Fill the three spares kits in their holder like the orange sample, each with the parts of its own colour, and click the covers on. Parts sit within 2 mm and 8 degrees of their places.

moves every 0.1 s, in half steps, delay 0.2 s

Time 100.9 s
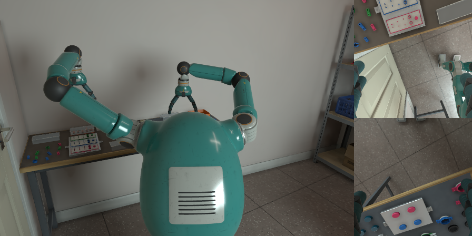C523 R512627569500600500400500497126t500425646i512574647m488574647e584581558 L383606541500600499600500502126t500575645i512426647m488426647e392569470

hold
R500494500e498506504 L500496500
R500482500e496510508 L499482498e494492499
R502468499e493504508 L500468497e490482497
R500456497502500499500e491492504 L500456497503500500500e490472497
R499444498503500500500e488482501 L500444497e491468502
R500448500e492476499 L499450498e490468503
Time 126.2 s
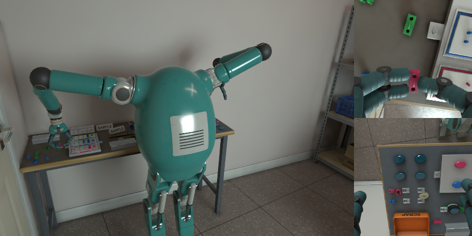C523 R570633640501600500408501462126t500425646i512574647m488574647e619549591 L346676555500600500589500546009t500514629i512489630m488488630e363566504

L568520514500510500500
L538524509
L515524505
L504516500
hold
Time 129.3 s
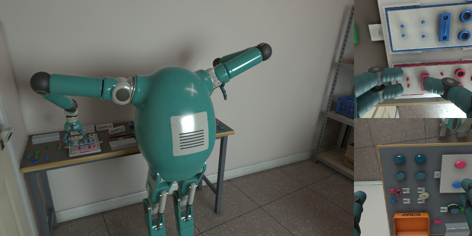C523 R570633640501600500408501462126t500425646i512574647m488574647e619549591 L358677564499600497598501519025t500522629i512479631m488480631e361573505

L407502552490576506500
L417508546492566507500
L431518538494552507500
L452524525498534505500
L477528513499516503500
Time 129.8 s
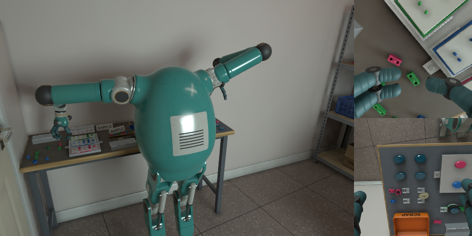C523 R570633640501600500408501462126t500425646i512574647m488574647e619549591 L334677577492599491590503457029t500524629i512478631m488478631e358589515

L493522505499506503500
L498510501501502502500
hold
hold
hold
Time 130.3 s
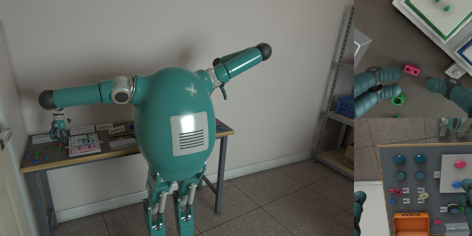C523 R570633640501600500408501462126t500425646i512574647m488574647e619549591 L329682579490599492584504447029t500524629i512478631m488478631e358596520

L500502500
L499506498
L497508499
L496510500
L496510500
L496508500
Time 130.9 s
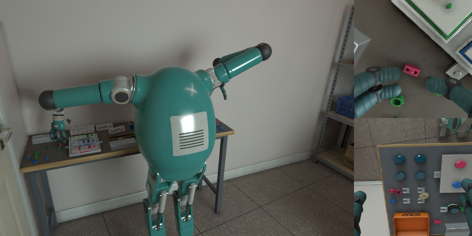C523 R570633640501600500408501462126t500425646i512574647m488574647e619549591 L329684579490599492584504447029t500524629i512478631m488478631e358596520

L497508499
L500510500
L500512500
L500512500
L500510500
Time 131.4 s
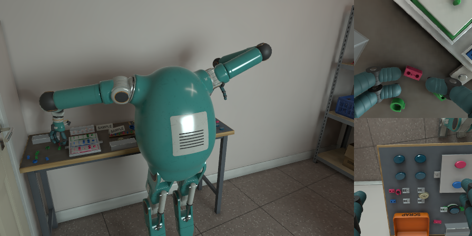C523 R570633640501600500408501462126t500425646i512574647m488574647e619549591 L328686579490599492584504447029t500524629i512478631m488478631e358598520

L500508500
L500506500
L500508500
L500500500
Lt500499501
hold
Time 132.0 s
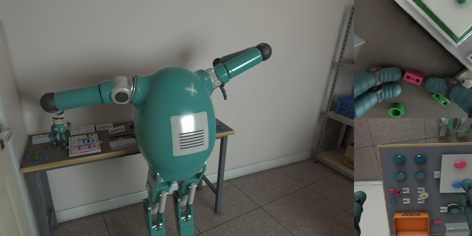C523 R570633640501600500408501462126t500425646i512574647m488574647e619549591 L328688579489599492584505447029t500524629i512478630m488478631e358599521

hold
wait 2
Lt500495500i500505500m500505500
hold
Li500505500m500505500
Lt500497500i500505500m500505500
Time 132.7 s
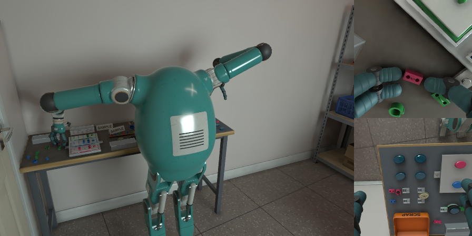C523 R570633640501600500408501462126t500425646i512574647m488574647e619549591 L328688579490599492584504447025t500521629i512479631m488480631e358599521

Li500505500m500505500
Lt500502500i500501500m500505500
Li500499500m500505500
Lm500505500
Lm500505500
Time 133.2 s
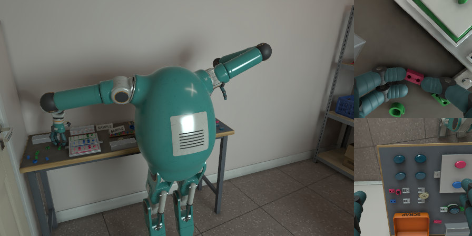C523 R570633640501600500408501462126t500425646i512574647m488574647e619549591 L328688579490599492584505447017t500519630i512484631m488487631e358599521

Lm500505500
Lm500505500
Lt500497499i500501499m500501499
Lt500495499i500503499m500501499
hold
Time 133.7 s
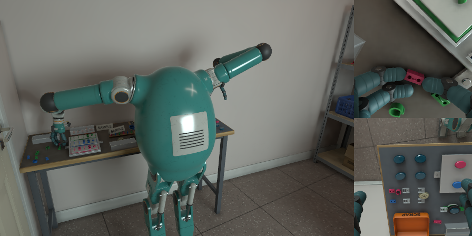C523 R570633640501600500408501462126t500425646i512574647m488574647e619549591 L328688579490599492584504447015t500520629i512483631m488494631e358599521

L500498500
L500492500i500504499
L500486500
L500480500t500497499m500501500
L500480500
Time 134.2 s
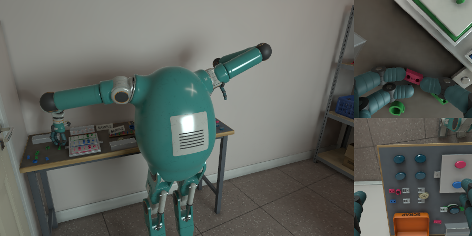C523 R570633640501600500408501462126t500425646i512574647m488574647e619549591 L328687579490599492584504447012t500517629i512483631m488494630e358599521

L500488500
hold
L500500500
hold
L502494499500502500500
L503480497
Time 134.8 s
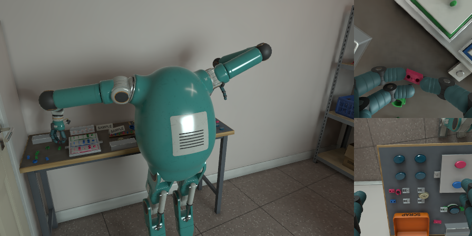C523 R570633640501600500408501462126t500425646i512574647m488574647e619549591 L328684579490599492584504447011t500517629i512483631m488495630e358596520

L511468489500506500500
L531460475500510500500
L553462460498514501500
L571472446498518501500
L582488440500522500500
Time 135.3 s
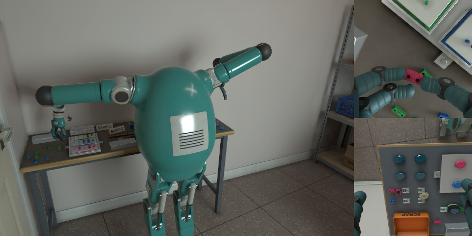C523 R570633640501600500408501462126t500425646i512574647m488574647e619549591 L333677575489599492581505442011t500517629i512483631m488495630e358590516

L583502439500522500500
L578510441499520498500
L565518453499514498500
L545524467500510500500
L521528483
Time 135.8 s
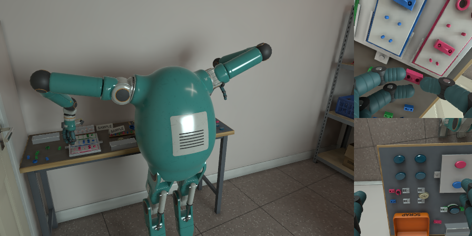C523 R570633640501600500408501462126t500425646i512574647m488574647e619549591 L354675559487599494569505427011t500517629i512483631m488495630e361571505

L507522495
L502512499
hold
hold
hold
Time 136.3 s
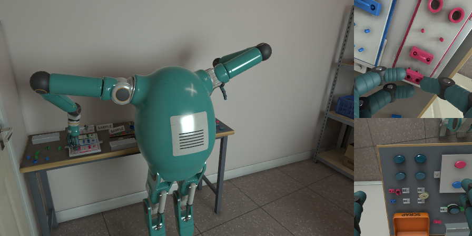C523 R570633640501600500408501462126t500425646i512574647m488574647e619549591 L359680556487599495566505425011t500517629i512483631m488495630e361572505

L498504501
L498506501
L498506501
L498506501
L500506500
L500506500
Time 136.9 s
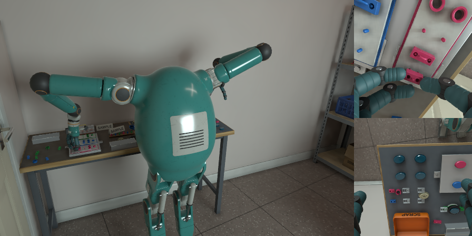C523 R570633640501600500408501462126t500425646i512574647m488574647e619549591 L359681556487599495566505425011t500517629i512483631m488495630e361573505

L500506500
L500506500
hold
L500502500
hold
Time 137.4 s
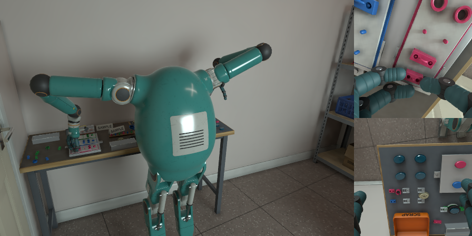C523 R570633640501600500408501462126t500425646i512574647m488574647e619549591 L359683556487599495566505425011t500517629i512483631m488495630e361575505

hold
Lt500498499
Lt500499500i500502500
Lt500501500i500499500
Lt500502500i500498500m500498500
Lt500503500i500496500m500496500
Lt500504500i500496500m500495500
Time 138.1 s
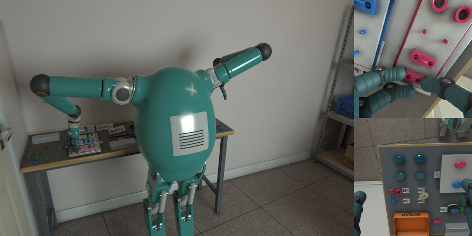C523 R570633640501600500408501462126t500425646i512574647m488574647e619549591 L359683556487599495566505425012t500518630i512483631m488495630e361575505

Li500496500m500487501
Lt500501500i500500499
hold
Lm500496500
Li500501500
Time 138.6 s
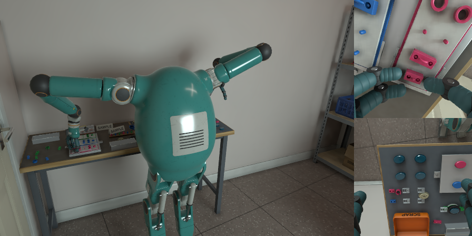C523 R570633640501600500408501462126t500425646i512574647m488574647e619549591 L359683556487599495566505425024t500522630i512479631m488483631e361575505

hold
hold
L497488499
L491474499499496498500t500498500i500502500m500501500
L465470499501482497500t500498499m500502499
L435476498502468495500t500499500i500501500m500501500
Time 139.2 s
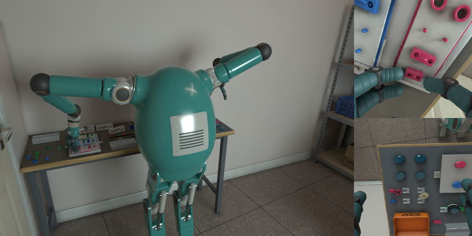C523 R570633640501600500408501462126t500425646i512574647m488574647e619549591 L358681556487599494567505426024t500521630i512480631m488480631e361574505

L413486498504454494500
L402492498506444493500
L398496497506440493500
L396500498508436493500
L398506497509436494500
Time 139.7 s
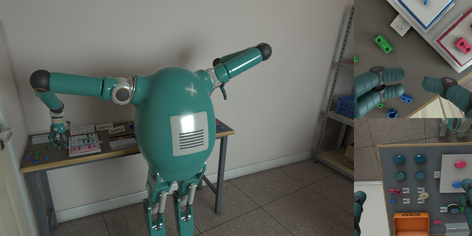C523 R570633640501600500408501462126t500425646i512574647m488574647e619549591 L337677555494600494590503457021t500520630i512482630m488481631e361570505

L398510497507440497500
L411518499506450498500
L432528497504464499500
L460530497503480501500
L484528498501492502500
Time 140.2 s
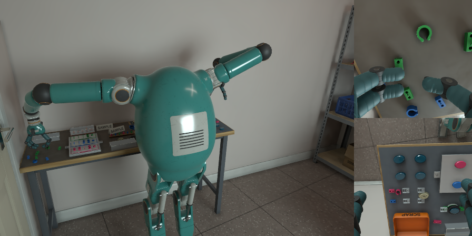C523 R570633640501600500408501462126t500425646i512574647m488574647e619549591 L312680555501600499600499510021t500520630i512482630m488481631e359585509

L496518500
hold
hold
hold
hold
L499504498500498500500
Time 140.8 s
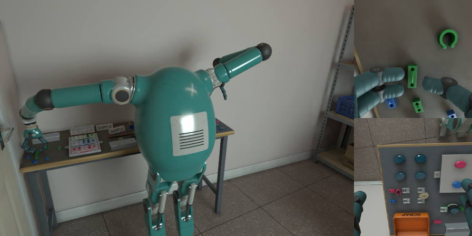C523 R570633640501600500408501462126t500425646i512574647m488574647e619549590 L308685555500600500599500516021t500520630i512482630m488481631e359593512

L497508499500494500500
L497510499
L498510501
L500512500
L500512500
L500510500
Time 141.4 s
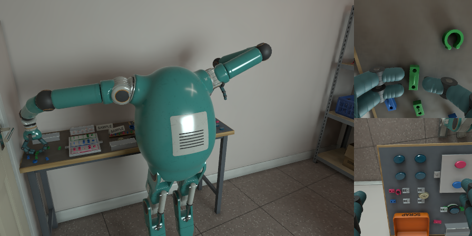C523 R570633640501600500408501462126t500425646i512574647m488574647e619549591 L308687554500600500598500519021t500520630i512482630m488481631e359594513

L500508500
L500500500
hold
hold
hold
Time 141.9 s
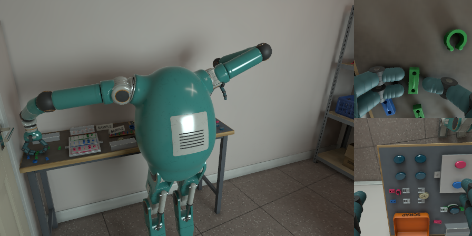C523 R570633640501600500408501462126t500425646i512574647m488574647e619549591 L308688554500600500598500519021t500520630i512482630m488482630e359596513

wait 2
Lt500495500i500505500m500505500
hold
Li500505500m500505500
Lt500497500i500505500m500505500
Lt500497500i500505500m500505500
Lt500497500i500505500m500505500
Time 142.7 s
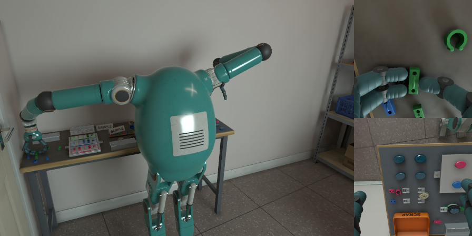C523 R570633640501600500408501462126t500425646i512574647m488574647e619549591 L308688554500600500598500519013t500516630i512486630m488486630e359596513

Lt500500499i500500499m500500499
Lt500499498i500501499m500501499
L500500500t500498498
L500494500t500497498i500503499m500502499
L500486500t500497499
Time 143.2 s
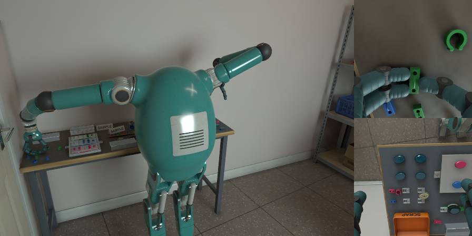C523 R570633640501600500408501462126t500425646i512574647m488574647e619549591 L308688554500600500598500519010t500515630i512488631m488488630e359596513

L500480500
L500480500i500502499
L500488500m500503499
hold
hold
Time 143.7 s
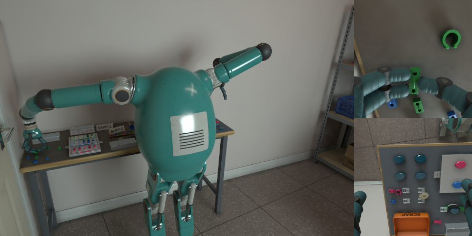C523 R570633640501600500408501462126t500425646i512574647m488574647e619549591 L308685554500600500598500518009t500514629i512489630m488488630e359593512

L506486504
L513470512500498500500
L533464528500496500500
L552466544500496500500
L568474559500494500500
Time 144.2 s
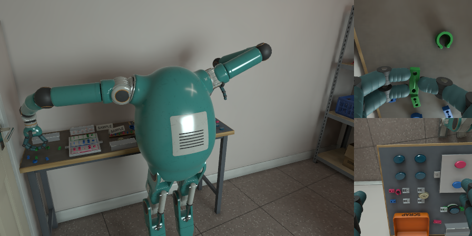C523 R570633640501600500408501462126t500425646i512574647m488574647e619549591 L309681556500600500598500519008t500514629i512489630m488489630e359590511

L577482570500492500500
L581490573500490500500
L583496573500490500500
L584500572500490500500
L583502573500490500500
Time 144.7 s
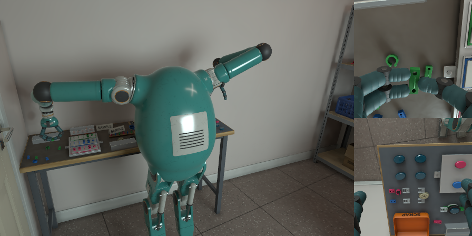C523 R570633640501600500408501462126t500425646i512574647m488574647e619549591 L328675572500600500597500526008t500514629i512489630m488489630e358585512

L583504575502492499500
L580508572502492499500
L568514559499494498500
L553520546499496498500
L531524529
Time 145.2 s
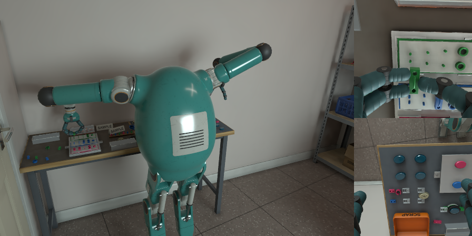C523 R570633640501600500408501462126t500425646i512574647m488574647e619549591 L350676592500600501594500534008t500514629i512489630m488489630e357593522

L513524512500498500500
L503514503
hold
hold
hold
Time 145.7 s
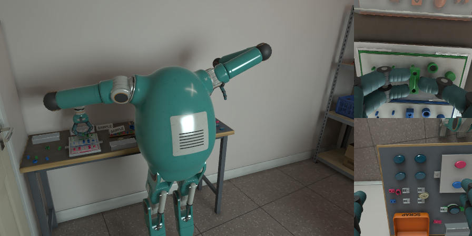C523 R570633640501600500408501462126t500425646i512574647m488574647e619549591 L358681599500600500593500536008t500514629i512489630m488489630e358600528

L498502501
L496506500
L496508500
L498508501
L500506500
L500506500
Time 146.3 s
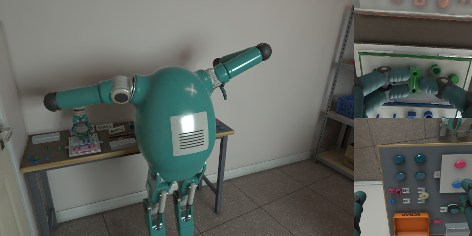C523 R570633640501600500408501462126t500425646i512574647m488574647e619549591 L357682599500600500593500536008t500514629i512489630m488489630e358601528

hold
hold
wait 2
Lt500499500i500501500m500501500
Lt500501500i500501500m500501500
Lt500502500i500498500m500498500
